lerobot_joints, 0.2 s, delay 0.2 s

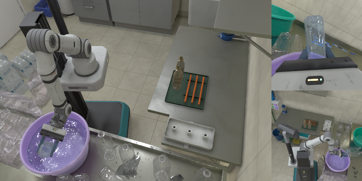R joints 93 40 131 6 -73 151, 1 -599 944, -16 -98 -13, -88 8 47, 49. Torso joints 478. Camera 526 -988 1892, -10 62 -78, 99 7 -8
{"j1.pos": 93.4, "j2.pos": 39.5, "j3.pos": 131.0, "j4.pos": 6.0, "j5.pos": -73.0, "j6.pos": 150.7, "grip.pos": 45, "t1.pos": 477.6}

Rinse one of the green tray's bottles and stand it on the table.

{"j1.pos": 93.4, "j2.pos": 39.5, "j3.pos": 131.0, "j4.pos": 6.0, "j5.pos": -73.0, "j6.pos": 150.7, "grip.pos": 42, "t1.pos": 477.7}
